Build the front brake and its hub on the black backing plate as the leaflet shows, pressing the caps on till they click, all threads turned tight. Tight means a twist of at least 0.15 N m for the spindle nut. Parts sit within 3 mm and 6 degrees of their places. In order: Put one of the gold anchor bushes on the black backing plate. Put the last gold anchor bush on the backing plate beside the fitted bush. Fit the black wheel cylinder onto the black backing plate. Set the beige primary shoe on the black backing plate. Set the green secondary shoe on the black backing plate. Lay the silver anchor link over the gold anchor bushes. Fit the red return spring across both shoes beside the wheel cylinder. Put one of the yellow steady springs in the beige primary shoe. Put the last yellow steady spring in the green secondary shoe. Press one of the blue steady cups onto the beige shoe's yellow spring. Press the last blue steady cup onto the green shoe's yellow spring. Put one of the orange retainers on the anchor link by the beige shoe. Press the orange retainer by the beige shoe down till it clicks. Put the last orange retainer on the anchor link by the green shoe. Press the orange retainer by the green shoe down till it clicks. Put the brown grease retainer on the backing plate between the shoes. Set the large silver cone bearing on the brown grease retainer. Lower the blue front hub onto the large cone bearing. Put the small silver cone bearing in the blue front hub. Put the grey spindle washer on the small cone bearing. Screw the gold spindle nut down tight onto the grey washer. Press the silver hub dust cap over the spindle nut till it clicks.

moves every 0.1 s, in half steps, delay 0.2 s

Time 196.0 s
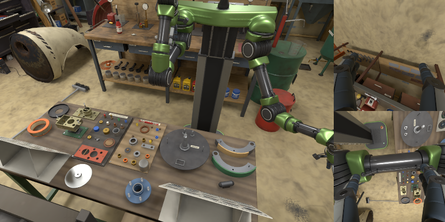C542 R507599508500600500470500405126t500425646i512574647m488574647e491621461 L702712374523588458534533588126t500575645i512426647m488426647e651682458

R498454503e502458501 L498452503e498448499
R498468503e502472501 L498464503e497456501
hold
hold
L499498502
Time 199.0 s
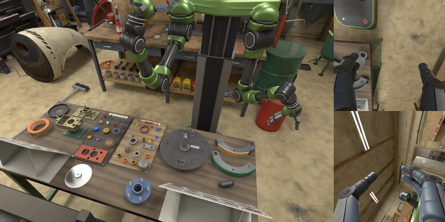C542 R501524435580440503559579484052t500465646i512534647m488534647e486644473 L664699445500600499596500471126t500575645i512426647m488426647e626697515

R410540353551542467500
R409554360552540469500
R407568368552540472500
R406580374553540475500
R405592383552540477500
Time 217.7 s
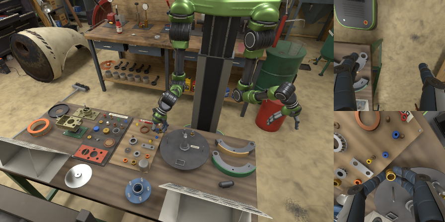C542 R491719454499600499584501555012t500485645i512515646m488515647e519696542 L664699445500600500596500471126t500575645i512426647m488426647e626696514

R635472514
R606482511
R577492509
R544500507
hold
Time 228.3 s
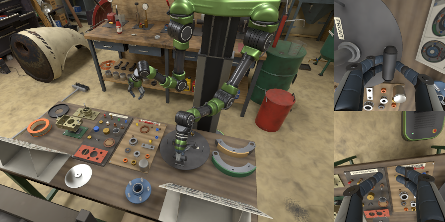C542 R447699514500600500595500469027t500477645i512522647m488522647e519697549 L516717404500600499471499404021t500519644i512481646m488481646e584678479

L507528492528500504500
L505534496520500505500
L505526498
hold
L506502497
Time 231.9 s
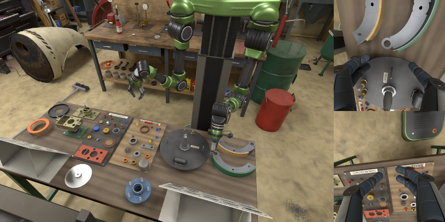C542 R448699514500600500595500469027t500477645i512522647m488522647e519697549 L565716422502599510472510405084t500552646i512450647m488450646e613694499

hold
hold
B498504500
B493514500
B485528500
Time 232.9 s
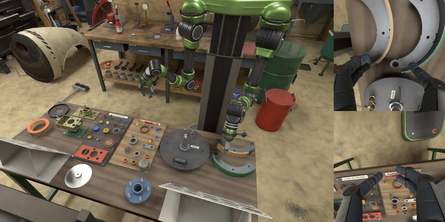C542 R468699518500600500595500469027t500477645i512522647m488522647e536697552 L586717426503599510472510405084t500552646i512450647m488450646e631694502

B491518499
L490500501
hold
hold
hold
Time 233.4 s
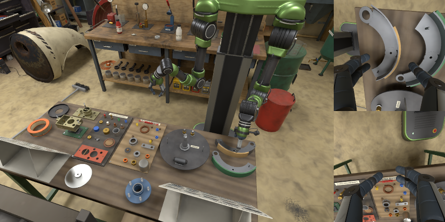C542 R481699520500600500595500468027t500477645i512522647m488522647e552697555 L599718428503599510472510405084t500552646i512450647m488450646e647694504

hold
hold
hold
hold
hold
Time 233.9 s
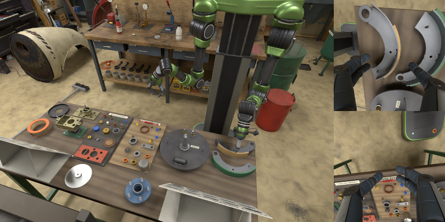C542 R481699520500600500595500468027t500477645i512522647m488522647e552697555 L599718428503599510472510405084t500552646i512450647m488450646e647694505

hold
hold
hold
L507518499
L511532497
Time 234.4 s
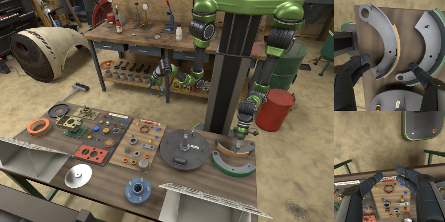C542 R480699520500600500595500468027t500477645i512522647m488522647e552697555 L599718428503599510472511405084t500552646i512450647m488450646e647694505

L510532499
L505518498
hold
L502500501
hold
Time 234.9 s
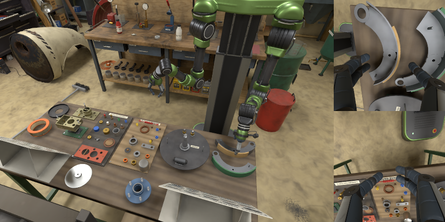C542 R480699520500600500595500468027t500477645i512522647m488522647e552697555 L600722427503599510472511405084t500552646i512450647m488450646e648695506

hold
L501506503t500495500i500505500m500506500
L498518503
L498536503498498499500t500495500i500505500m500506500
L498552503t500495500i500505500m500505500
L500562504t500495500i500505500m500505500
L501564503t500495500i500505500m500505500
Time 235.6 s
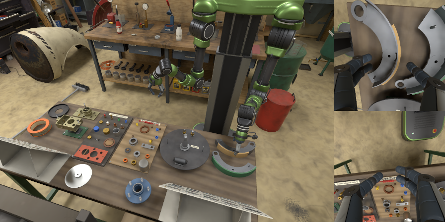C542 R480699520500600500595500468027t500477645i512522647m488522647e552697555 L599726427503599510472510405074t500546646i512455647m488456646e648695507

L500552500t500495500i500505500m500505500
L500538500t500495500i500505500m500505500
L502520501t500495500i500505500m500505500
Lt500495500i500505500m500505500
Lt500495500i500505500m500505500
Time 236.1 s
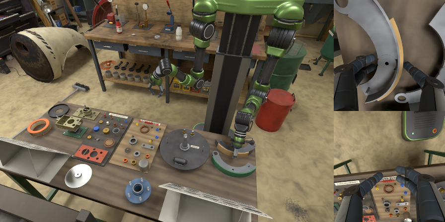C542 R480699520500600500595500468027t500477645i512522647m488522647e552697555 L599738427503599510473510404058t500538646i512463647m488464646e650695509

Lt500495500i500505500m500505500
Lt500495500i500505500m500501500
Lt500500499i500505500m500499500
Lt500489498i500508499m500508499
Lt500478493i500516496m500518496
Lt500469489i500523493m500525493
Li500523493
Li500524493m500525493
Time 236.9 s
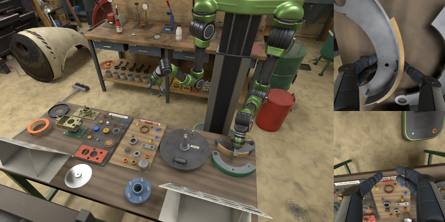C542 R480699520500600500595500468027t500477645i512522647m488522647e552697555 L599738427503599510473510404046t500532645i512469647m488468646e650695510

L501496503
L502484501
L501468498500498500500
L503446486499488502500
L507430472499476502500
L509418459500466500500
L510412450500458500500
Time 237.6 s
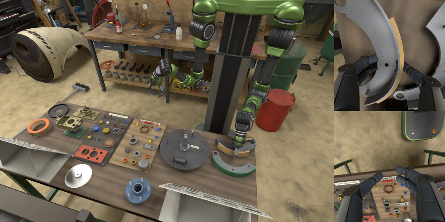C542 R480699520500600500595500468027t500477645i512522647m488522647e552697555 L599733426503600510476510403046t500531645i512469647m488468646e649695509

L511414447500454500500
L512418445500452500500
L513422443500454500500
L511426447500456500500
L511434451500460500500
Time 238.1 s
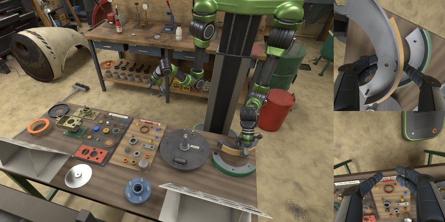C542 R480699520500600500595500468027t500477645i512522647m488522647e552697555 L601717415499600510506510401046t500531645i512469647m488468646e643692498

L511442460500464500500
L509454468500472500500
L506464478500480500500
L504478489
L503486495500494500500
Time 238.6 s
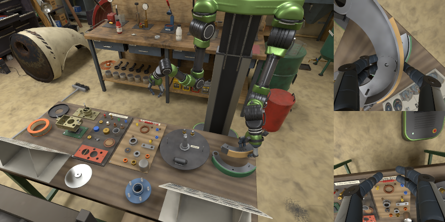C542 R480699520500600500595500468027t500477645i512522647m488522647e552697555 L603705406496600509533510406046t500531645i512469647m488468646e637686485

hold
hold
hold
B500498501
B501492503
B503484505
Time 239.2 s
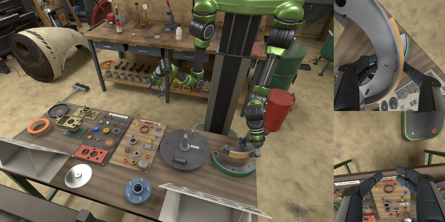C542 R480699520500600500595500468027t500477645i512522647m488522647e552697555 L604704405496600509536510407046t500531645i512469647m488468646e637686484

B505474508
B506465511
B507457514
B508451516
B510445518
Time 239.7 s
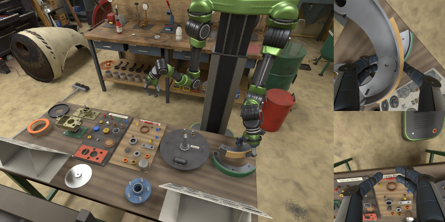C542 R470699518500600500596500471027t500477645i512522647m488522647e537697555 L596705406496600509538510408046t500531645i512469647m488468646e625686487

B511440520
B512436522
B512433523
B513431523
B513431523
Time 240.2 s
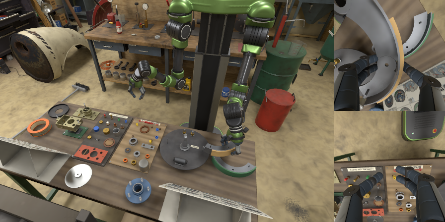C542 R442699511500600500598500478027t500477645i512522647m488522647e506697553 L576705409495600509545510411046t500531645i512469647m488468646e598686491

B513431523
B512433522
B511436521
B510441520
B510446518
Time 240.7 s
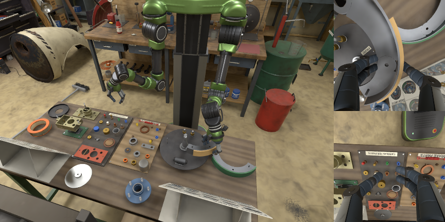C542 R413699502500600500599500485027t500477645i512522647m488522647e477697549 L554704410495600508552510415046t500531645i512469647m488468646e573686494

B509452516
B507459514
L503494502502500501500 B505467511
B504475508
B503484505
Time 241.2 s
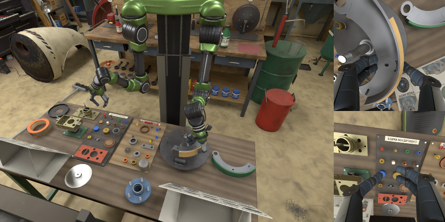C542 R387699492500600500600500492027t500477645i512522647m488522647e447697543 L535705410494600508557510419046t500531645i512469647m488468646e547686495

L505494503
hold
hold
hold
hold
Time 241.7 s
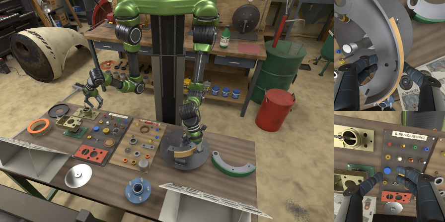C542 R383699490500600500600500493027t500477645i512522647m488522647e444697542 L531704410494599508558510419046t500531645i512469647m488468646e544686495

hold
L506494506500494500500
L518496513500484500500
L534500521500472500500
L543504529500462500500
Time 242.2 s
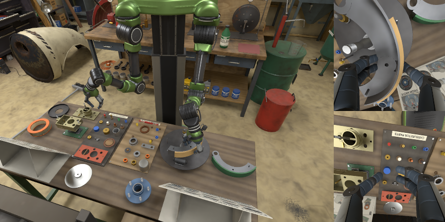C542 R383699490500600500600500493027t500477645i512522647m488522647e443697542 L532704410494599508559510420046t500531645i512469647m488468646e544686495

L552506534500454500500
L555508538500448500500
L557512537500446500500
L556518539502446501500
L550522533502452501500
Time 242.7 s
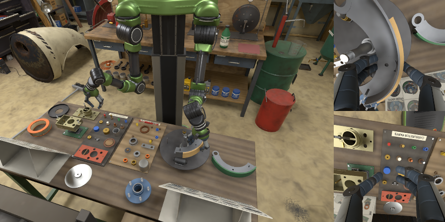C542 R383699490500600500600500493027t500477645i512522647m488522647e443697542 L541707416492599506580510442046t500531645i512469647m488468646e547688500

L545524530500460500500
L531526522500470500500
L521526516501480498500
L509516508
L504506505t500472491i500525492m500525492
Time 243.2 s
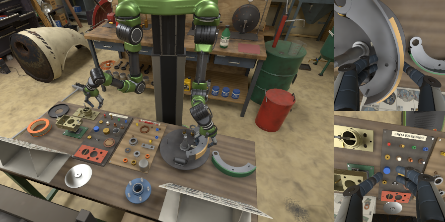C542 R383699490500600500600500493027t500477645i512522647m488522647e443697542 L550713422490599503594510469046t500531645i512469647m488468646e550690504

hold
hold
hold
L502504501502500501500
L503516499503500502500
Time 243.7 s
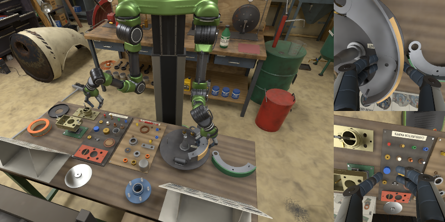C542 R383699490500600500600500493027t500477645i512522647m488522647e443697542 L551715423491600503595510471046t500532645i512469646m488469646e550691505

L503524499
L503528499
L502528501
L501530503
L501522503500498500500
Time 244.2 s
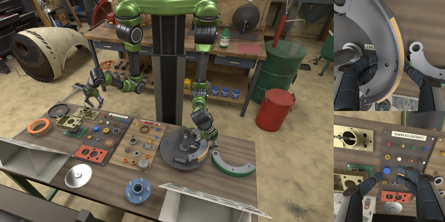C542 R383699490500600500600500493027t500477645i512522647m488522647e443697542 L552721422490599505595511472046t500532645i512469646m488469646e551691506

L502514501500496500500
L502506501500500500500
L502502501499504502500
L501500503499504502500
L499500502499498502500
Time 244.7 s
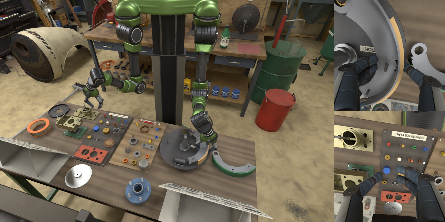C542 R383699490500600500600500493027t500477645i512522647m488522647e443697542 L552725422490599505595511472046t500532645i512469646m488469646e551691507

L499500502500498500500
hold
hold
L501498503
hold
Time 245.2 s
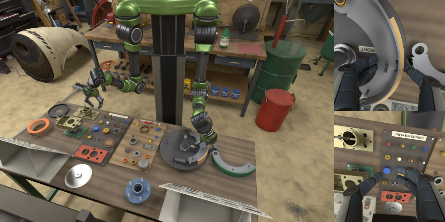C542 R383699490500600500600500493027t500477645i512522647m488522647e443696542 L552726422490599505595511472046t500532645i512469646m488469646e551691507

hold
L501500503t500485497i500513497m500513497
Lt500499500i500501500m500501500
L501496503t500501500i500499500m500499500
L502488501t500502500i500498500m500498500
L504466497501496503500t500503500i500497500m500497500
L505444491501490510500t500508500i500492500m500492500
L514438476505474528500t500516500i500484500m500484500
L523448460508456548500i500485500m500485500
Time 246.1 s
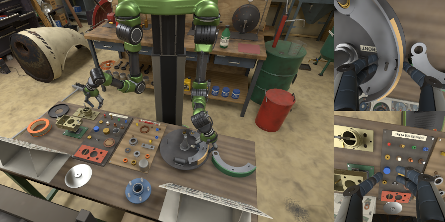C542 R383699490500600500600500493027t500477645i512522647m488522647e443697542 L552721422488599505596512474056t500537645i512464647m488464646e551691505

L529470448506444563500t500509500
L533486445502438570500m500496500
L532494447495436570500
L532498451491434566500t500501500
L530500450485428556500
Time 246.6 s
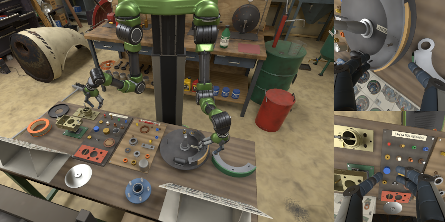C542 R383699490500600500600500493027t500477645i512522647m488522647e443697542 L556715411449586495585552509084t500551645i512450647m488450647e560686494

L528502449484420544500
L528504447489412524500
L526504446495408509500
L526502446501406498500
L524502449505404496500
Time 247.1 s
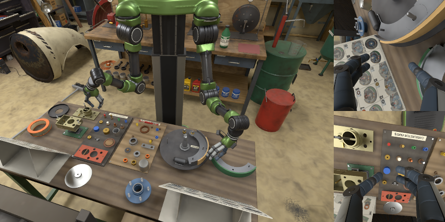C542 R383699490500600500600500493027t500477645i512522647m488522647e443697542 L562715399442567454551574543085t500551645i512450647m488449647e565687498

L522500453507404495500
L523502455509404496500
L523502460511404497500
L523502463510404499500
L523502467510404499500
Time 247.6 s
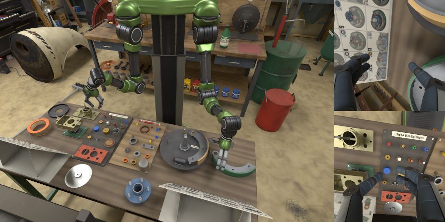C542 R383699490500600500600500493027t500477645i512522647m488522647e443697542 L567716389481571432517570569085t500551645i512450647m488449647e562687497

L521502471509404500500
L523502476510404503500
L522502480509402505500
L520500484509404508500
L521500487511404509500
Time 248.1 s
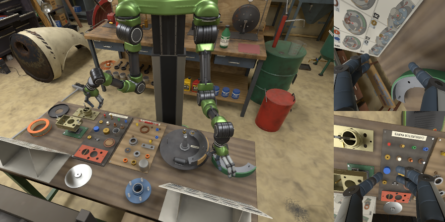C542 R383699490500600500600500493027t500477645i512522647m488522647e443697542 L574717382530577443462564566085t500551645i512450647m488449647e558681486

L522500489514406517500
L524500495517408523500
L525500500515410531500
L525500505513410535500
L525500509507410536500
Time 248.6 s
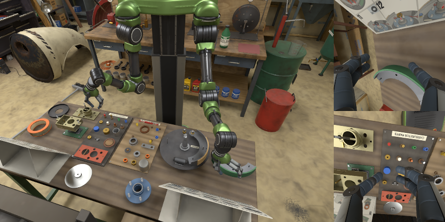C542 R383699490500600500600500493027t500477645i512522647m488522647e443697542 L578718380548585476423553535085t500551645i512450647m488449647e559672474

L525500512503410536500
L524502518498412536500
L524502523494412536500
L524502527489410533500
L524502532485410531500
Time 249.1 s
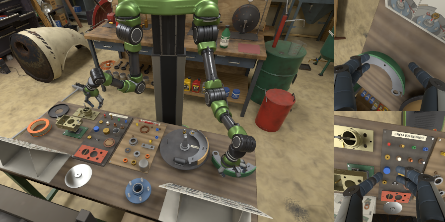C542 R383699490500600500600500493027t500477645i512522647m488522647e443697542 L583719382529595506407530479085t500551645i512450647m488449647e567664468

L521502537486408522500
L519504543489408515500
L517506544494410506500
L515508543496418503500
L512514536499434502500
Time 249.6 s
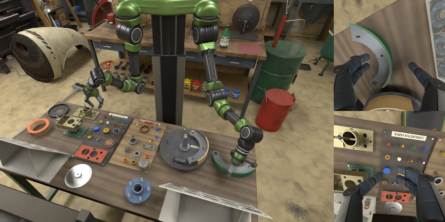C542 R383699490500600500600500493027t500477645i512522647m488522647e443697542 L587720390506599509442511419085t500551645i512450647m488449647e571677482

L509516528500454500500
L505514516500474500500
L502506508
hold
hold
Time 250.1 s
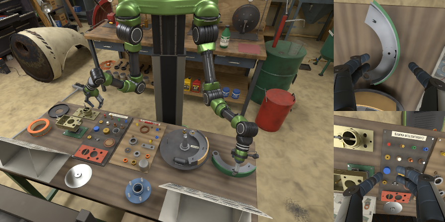C542 R383699490500600500600500493027t500477645i512522647m488522647e443697542 L589722395502600509471510405085t500551645i512450647m488449647e569681488

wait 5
L498506503t500494500i500505500m500505500
L498516503501498498500
L500536504i500505500m500505500
L501550503t500495500i500505500m500505500
L501562503t500495500i500505500m500505500
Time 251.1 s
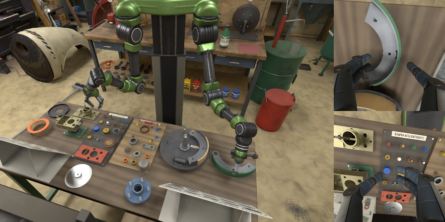C542 R383699490500600500600500493027t500477645i512522647m488522647e443697542 L589724396503599510472510405076t500547645i512454647m488453647e569682489

L499562502t500495500i500505500m500505500
L499552502t500495500i500505500m500505500
L499536502t500495500i500505500m500505500
L501520503t500495500i500505500m500505500
Lt500495500i500505500m500505500
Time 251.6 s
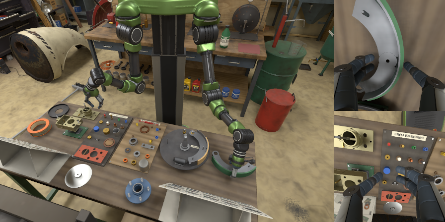C542 R383699490500600500600500493027t500477645i512522647m488522647e443697542 L589737396503599510473511404061t500539645i512461647m488461647e568683490

Lt500495500i500505500m500505500
Lt500495500i500505500m500505500
Lt500501500i500505500m500505500
L499498502t500501500i500505500m500501500
Li500501500
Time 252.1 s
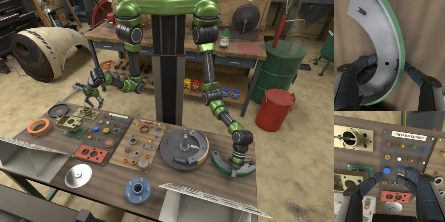C542 R383699490500600500600500493027t500477645i512522647m488522647e443697542 L589738396503599510472511404050t500535645i512468647m488467647e568683490

Lt500487497i500507498m500508498
Lt500476493i500516496m500517496
Lt500469489i500523493m500524493
Lm500524493
L501494503t500471490i500524493m500525493
L500480500
L501464498
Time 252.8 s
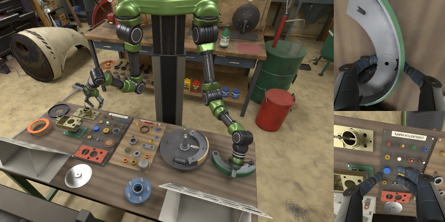C542 R383699490500600500600500493027t500477645i512522647m488522647e443697542 L589738396503599510473511404046t500532644i512470646m488468646e568683490

L501434494
L500406491
L499380493
L497368498
L491366504500504500500
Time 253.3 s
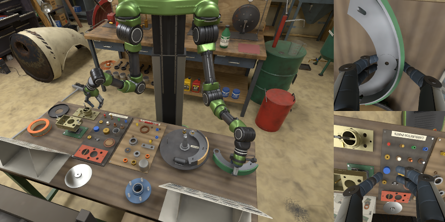C542 R384699490500600500600500493027t500477645i512522647m488522647e443697542 L589726394503599510473510404046t500532644i512470646m488468646e569682488

L480374507500506500500
L453392506499516502500
L425414504499524502500
L401438502496532503500
L390452500495534502500
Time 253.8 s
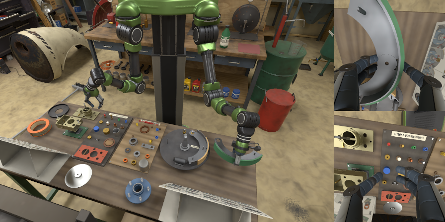C542 R384699490500600500600500493027t500477645i512522647m488522647e443697542 L585704395503600509468509406046t500532644i512470646m488468646e569679485

L385460504495538502500
L385462509496538503500
L387464513495538504500
L388464515494538503500
L390464521494540503500
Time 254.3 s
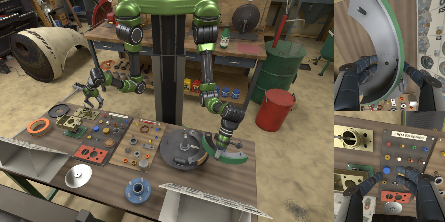C542 R383699490500600500600500493027t500477645i512522647m488522647e443697542 L562696395503600504444505417046t500532644i512470646m488468646e562679483

L390464525494540503500
L391464531494540503500
L392464533494540503500
L394464537494540503500
L397464541494540503500
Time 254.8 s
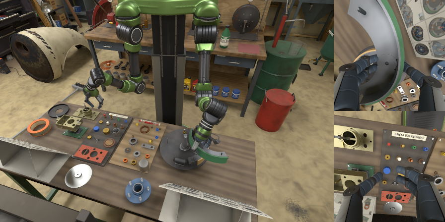C542 R383699490500600500600500493027t500477645i512522647m488522647e443697542 L536689399501600498421500439046t500532644i512470646m488468646e553680484

L399464544494540503500
L400464547492540502500
L403464551492542502500
L405464555492542502500
L409466559492542502500
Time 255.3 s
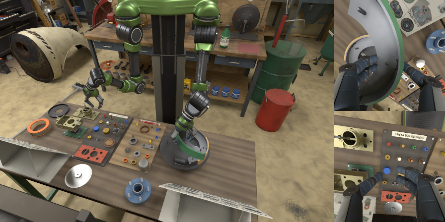C542 R383699490500600500600500493027t500477645i512522647m488522647e443697542 L517684407498600493408496462046t500532644i512470646m488468646e547681486

L412466563492542502500
L414466567492542502500
L417468570492542502500
L423480572493544501500
L434500573494542499500
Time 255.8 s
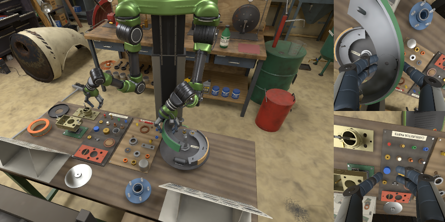C542 R383699490500600500600500493027t500477645i512522647m488522647e443697542 L497678419494599487401493492046t500532644i512470646m488468646e539681488

L461538561499536493500
L491574545504526489500
L515598531509516484500
L529608526510512483500
L534608526510510483500
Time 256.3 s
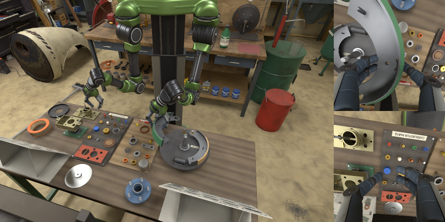C542 R383699490500600500600500493027t500477645i512522647m488522647e443697542 L488687432496599488402498519046t500532644i512470646m488468646e536685497

L536604529510510483500
L533590530509508484500
L530574528508508486500
L519546520
hold
